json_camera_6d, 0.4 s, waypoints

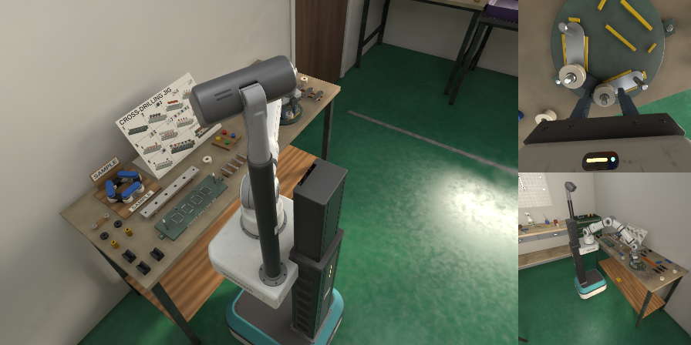R 148 -286 1707, 8 65 75, 84 -45 31, 49. Base. Camera 1136, -8 -66 -75
{"arm": {"position": [0.148, -0.286, 1.707], "rotation": [-0.543, -0.604, 0.584, 0.836, -0.455, 0.307], "gripper": 0.049}, "base": [0.000, 0.000, 0.000]}

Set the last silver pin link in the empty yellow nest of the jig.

{"arm": {"position": [0.128, -0.327, 1.647], "rotation": [-0.543, -0.604, 0.584, 0.836, -0.455, 0.307], "gripper": 0.088}, "base": [0.000, 0.000, 0.000]}
